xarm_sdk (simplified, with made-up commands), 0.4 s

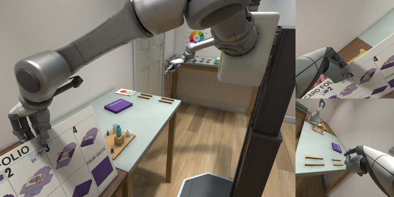R 504 -397 951, 22 26 -94, 60 72 34, 0, tips 27 86 102, 31 118 131, 5 43 70, -11 41 63. L 507 703 1076, -4 1 -100, -100 4 4, 0, tips 17 -41 134, 25 -55 135, 6 -56 135, -11 -60 130. Base. Camera 61 962 1398, 39 -82 -41, -90 -43 1
right.set_servo_cartesian([503.5, -397.0, 950.9, 160.0, 0.0, 140.1])
right.set_gripper_position(0)
right.move_thumb(27.3, 85.8, 101.6)
right.move_index(31.0, 118.3, 131.5)
right.move_middle(5.2, 43.3, 70.1)
right.move_ring(-10.6, 40.7, 63.0)
left.set_servo_cartesian([507.4, 702.8, 1076.0, 177.8, 0.4, -92.1])
left.set_gripper_position(0)
left.move_thumb(17.0, -41.0, 133.5)
left.move_index(25.0, -55.2, 135.3)
left.move_middle(6.3, -56.1, 135.1)
left.move_ring(-11.0, -59.7, 130.1)
base.move(0.0, 0.0, 0.0)

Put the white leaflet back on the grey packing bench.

right.set_servo_cartesian([503.1, -397.3, 950.5, 160.0, 0.0, 140.1])
right.move_thumb(27.5, 85.0, 102.6)
right.move_index(31.0, 118.4, 131.4)
right.move_middle(5.4, 43.2, 68.9)
right.move_ring(-10.7, 40.7, 63.0)
left.set_servo_cartesian([493.8, 703.5, 1159.2, 177.8, 0.3, -92.2])
left.move_thumb(18.0, -58.7, 126.6)
left.move_index(22.6, -44.7, 131.3)
left.move_middle(6.3, -50.1, 132.1)
left.move_ring(-11.0, -60.0, 130.6)
base.move(-0.1, 0.0, 0.0)
